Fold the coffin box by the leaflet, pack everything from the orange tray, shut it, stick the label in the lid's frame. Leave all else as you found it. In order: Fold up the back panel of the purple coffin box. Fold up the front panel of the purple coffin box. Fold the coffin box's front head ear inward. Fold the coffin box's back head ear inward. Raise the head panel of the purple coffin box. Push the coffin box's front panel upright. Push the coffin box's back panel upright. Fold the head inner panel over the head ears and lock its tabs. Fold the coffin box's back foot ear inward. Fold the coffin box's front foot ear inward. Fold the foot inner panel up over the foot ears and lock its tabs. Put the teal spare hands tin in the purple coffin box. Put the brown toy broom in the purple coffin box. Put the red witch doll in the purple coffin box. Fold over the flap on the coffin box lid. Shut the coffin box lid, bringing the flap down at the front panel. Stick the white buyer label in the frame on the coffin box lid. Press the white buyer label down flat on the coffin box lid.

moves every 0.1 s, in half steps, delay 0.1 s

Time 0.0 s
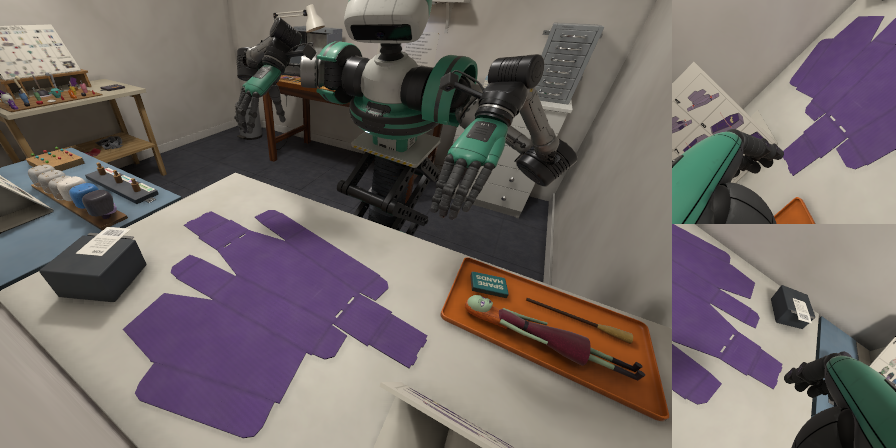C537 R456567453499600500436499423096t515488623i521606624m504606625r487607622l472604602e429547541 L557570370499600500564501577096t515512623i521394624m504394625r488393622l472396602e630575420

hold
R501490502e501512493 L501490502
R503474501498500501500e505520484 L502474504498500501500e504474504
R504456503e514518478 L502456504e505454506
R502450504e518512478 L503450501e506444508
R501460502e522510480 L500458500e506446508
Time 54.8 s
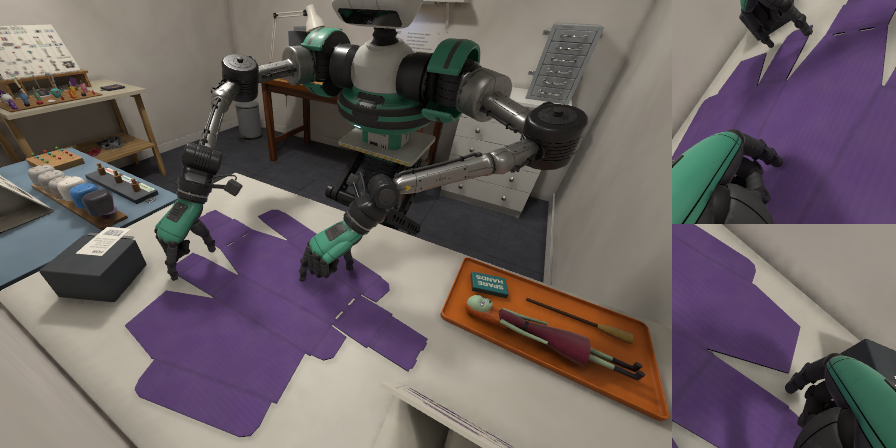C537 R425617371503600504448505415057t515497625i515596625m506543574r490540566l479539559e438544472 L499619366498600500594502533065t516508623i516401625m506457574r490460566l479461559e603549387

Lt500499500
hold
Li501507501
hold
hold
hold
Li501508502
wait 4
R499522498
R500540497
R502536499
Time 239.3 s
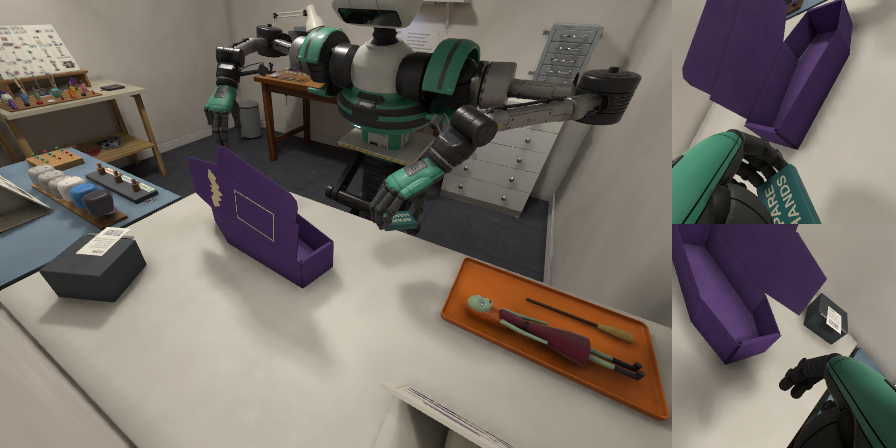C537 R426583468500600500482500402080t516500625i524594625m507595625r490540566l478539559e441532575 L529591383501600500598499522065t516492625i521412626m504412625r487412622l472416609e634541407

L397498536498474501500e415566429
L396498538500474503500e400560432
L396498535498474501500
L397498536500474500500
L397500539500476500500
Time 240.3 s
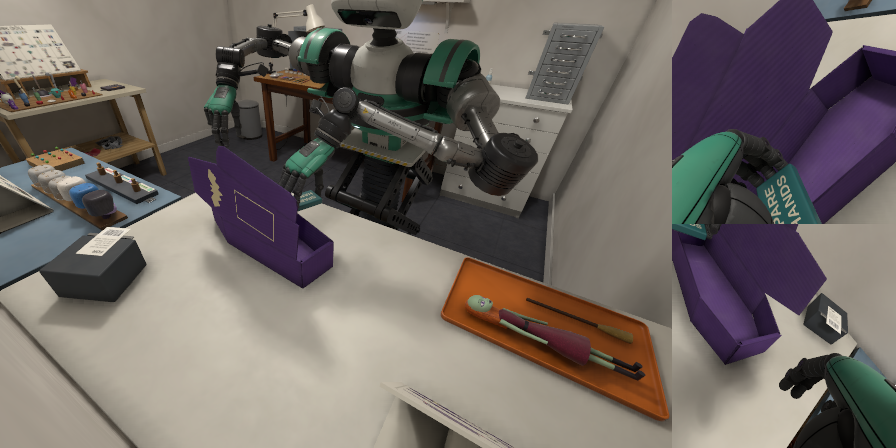C537 R426583468500600500482500402080t516500625i524594625m507595625r490540566l478539559e441532575 L477592401500600500581500558065t516492625i521412626m504412625r487412622l472416609e575564387

L399506538498486501500e382502523
L397508539498486501500e387502532
L397508536500486503500e391496538
L397508536501486502500
L403508534500488500500
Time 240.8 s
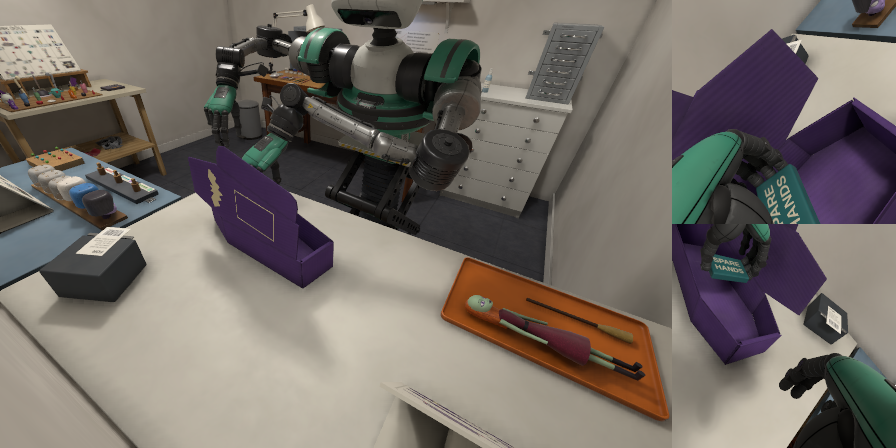C537 R426583468500600500482500402080t516500625i524594625m507595625r490540566l478539559e441532575 L453593409500600500574500567065t514492624i521412626m504412625r487412622l472416609e547564395

L438504524498492501500
L474502509
hold
Lt501480498
hold
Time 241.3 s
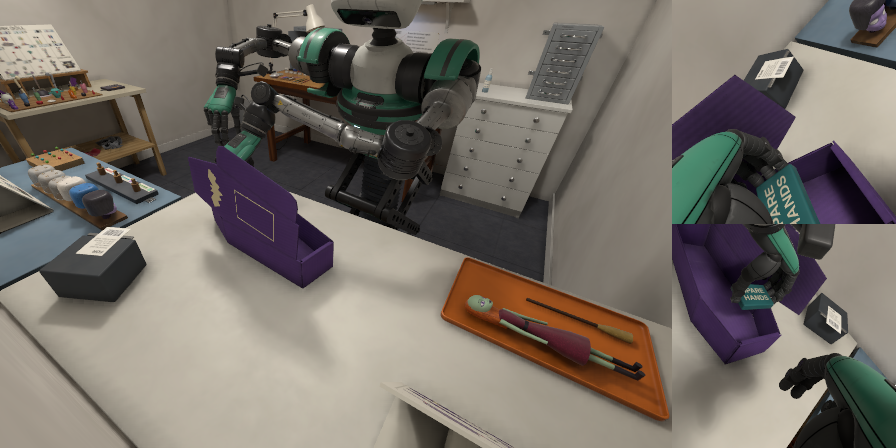C537 R426583468500600500482500402080t516500625i524594625m507595625r490540566l478539559e441532575 L443594413500600500571500571065t514492624i521412626m504412625r487412622l472416609e539563400

hold
L501540502500502500500
L502582503
L504604505500504500500e518540507
L502594503e515532506
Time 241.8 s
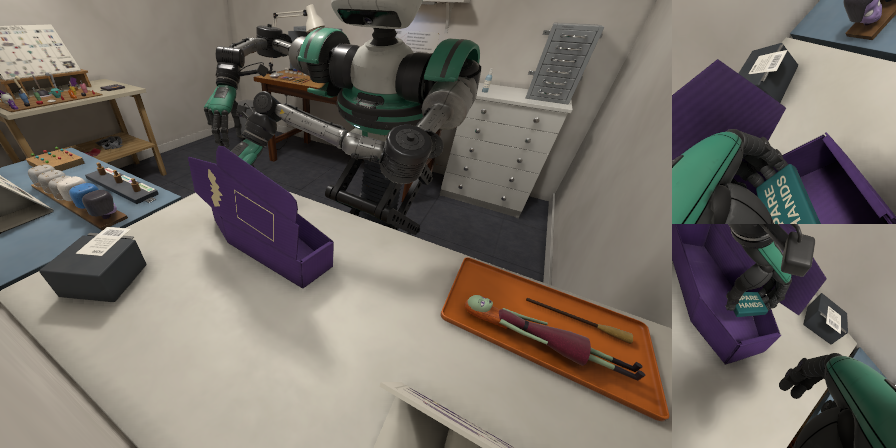C537 R426583468500600500482500402080t516500625i524594625m507595625r490540566l478539559e441532575 L443605413500600500571500570065t515492624i521412626m504412625r487412622l472416609e541568401

L502568503
L501542502
L500516500
hold
hold
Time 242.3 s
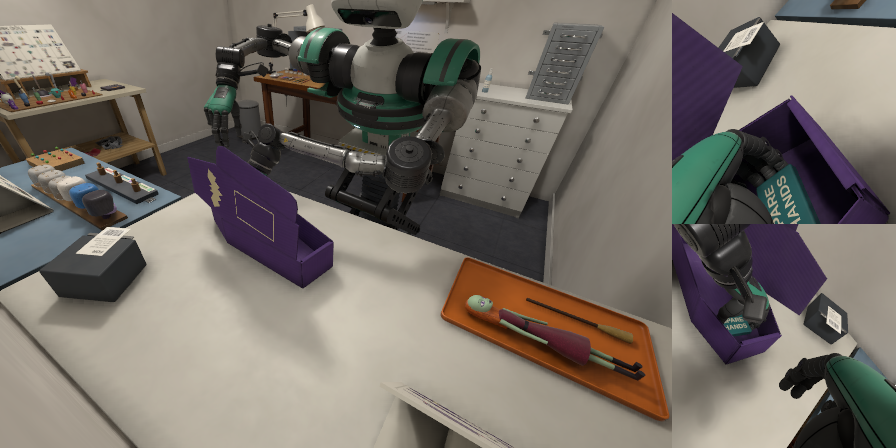C537 R426583468500600500482500402080t516500625i524594625m507595625r490540566l478539559e441532575 L443617414500600499572500569065t515492624i521412626m504412625r487412622l472416609e542572402

hold
hold
hold
L501498502
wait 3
Lt500490500i500505500m500504500r500501500
Lt501500500i500501500m500501500r500501500
Lt500501500i500499500m500499500r500499500l500499500
Lt500501500i500498500m500498500r500498500l500498500
Lt499501500i500497500m500497500r500497500
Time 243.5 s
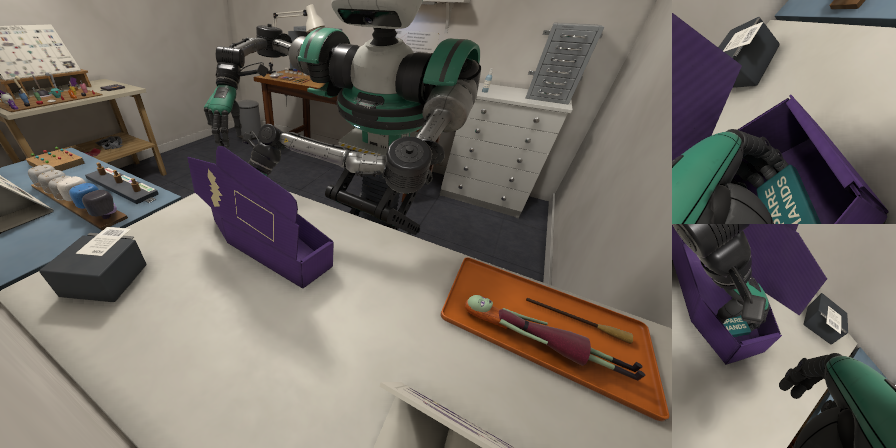C537 R426583468500600500482500402080t516500625i524594625m507595625r490540566l478539559e441532575 L443617414500600499572500569069t515495624i521410626m504411625r487411622l472414609e542572402

Lt500502500i500497500m500497500r500496500l500497500
Lt500506500i500495500m500495500r500495500l501493499
Li500497500r500496500l501493498
hold
Ll500496499
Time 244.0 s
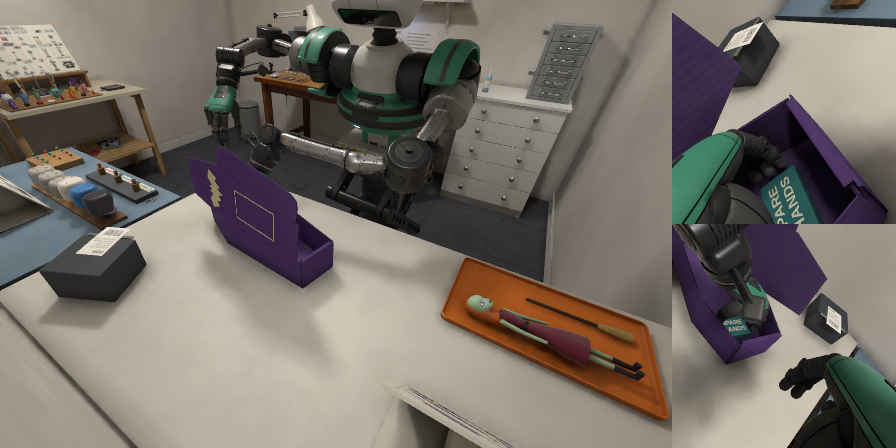C537 R426583468500600500482500402080t516500625i524594625m507595625r490540566l478539559e441532575 L443617414500600499572500569079t515500624i521406626m504406625r487406622l473407608e542572402

hold
hold
L500474500t500495500i500505500m500506500r500505500l500511502
L500448500t500489500i500510500m500511500r500511500l500512502
L499416498t500488500i500511500m500512500r500512500
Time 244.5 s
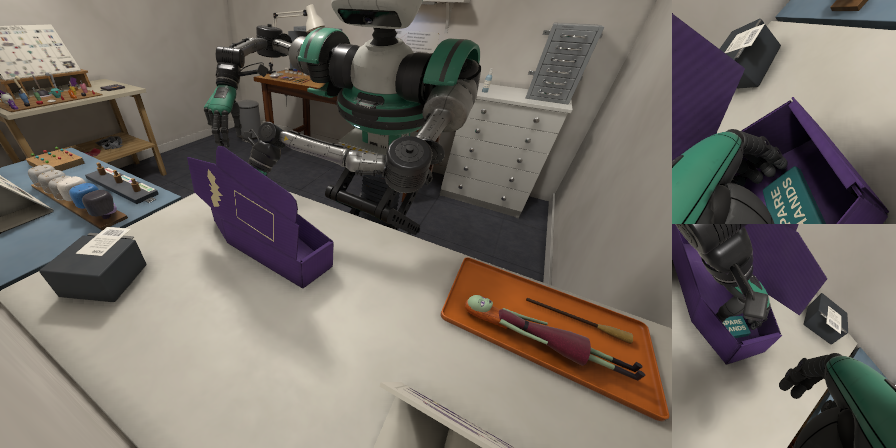C537 R426583468500600500482500402080t516500625i524594625m507595625r490540566l478539559e441532575 L443612414500600499572501569071t515497625i521411626m504411625r487410622l473415609e542570401

L501402502t500489500i500511500m500512500r500512500l500505500
L515398516t500490500i500510500m500505500r500505500l500504500e492458486
L534408529t500497500i500505500m500505500r500505500l500504500
L560426523t500497500i500504500m500504500r500504500
L578444502t500501500m500501500
